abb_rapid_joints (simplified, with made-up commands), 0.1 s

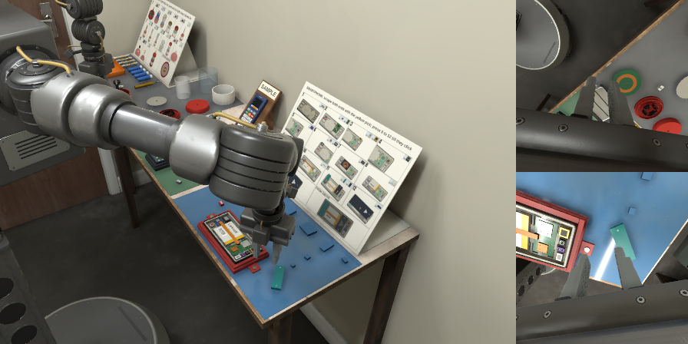R joints 92 75 -122 114 -61 -10 -77, 357 -488 59, 0 2 -100, 39 -92 -2, 35. L joints 101 52 -115 129 -73 -5 100, 399 330 152, 0 0 -100, 91 42 0, 18. Torso joints 786. Base. Camera -125 -968 797, 55 58 -60, 73 -69 0
T_ROB_R: MoveAbsJ [91.7,74.8,-121.7,113.9,-61.3,-10.3,-77.2], v10, fine, tool0;
T_ROB_R: g_MoveTo 35.0;
T_ROB_L: MoveAbsJ [101.4,51.9,-114.9,129.4,-73.1,-4.6,100.1], v10, fine, tool0;
T_ROB_L: g_MoveTo 18.4;
Set_torso [785.5];
Set_base [0.0,0.0,0.0];

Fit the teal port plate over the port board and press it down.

T_ROB_R: MoveAbsJ [92.0,77.2,-121.9,109.9,-61.5,-8.9,-92.4], v200, fine, tool0;
T_ROB_L: MoveAbsJ [101.3,52.0,-114.9,129.3,-73.0,-4.7,100.0], v10, fine, tool0;
